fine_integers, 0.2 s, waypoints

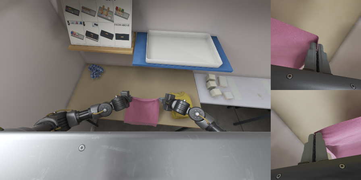R 451 -192 905, 59 35 -73, -80 19 -57, 3. L 469 47 907, 59 -23 -77, 80 1 61, 2. Base. Head 0 60. Camera 117 0 1620, 50 0 -87, 0 -100 0
45051,-19210,90519,-16288,17531,-2098,250,46916,4718,90737,18231,17049,3908,192,0,0,0,11,10475

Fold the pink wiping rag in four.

47361,-19400,90012,-16408,17549,-2251,514,49224,4483,90132,18349,17159,4185,0,-10,0,0,11,10473
